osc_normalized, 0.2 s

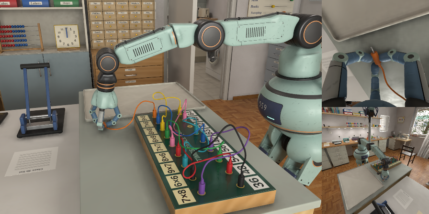R 731 -55 3, 13 -9 -99, -68 72 -15, 15, tips 0 -15 132, 15 9 132, -12 6 131. Base. Camera 758 869 436, -24 -90 -37, -97 26 0

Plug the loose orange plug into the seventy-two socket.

[0.000, 0.001, 0.059, 0.000, 0.000, 0.000, 1.00, 0.000, 0.000, 0.000, 0.000, 0.000, 0.000, 0.000, 0.000, 0.000, 0.000, 0.000, 0.000]
